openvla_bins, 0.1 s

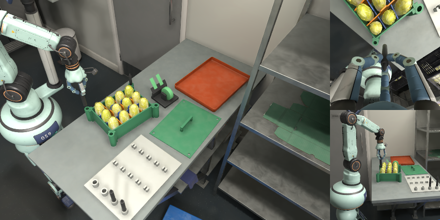R -409 -90 1273, 0 68 73, -41 67 -62, 11, tips 0 -14 146, 11 6 146, -13 7 146. Base. Camera 1152, 1 -67 -74

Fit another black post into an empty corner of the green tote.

124 123 139 128 125 127 1 128 128 128 128 128 128 128 128 128 128 128 128
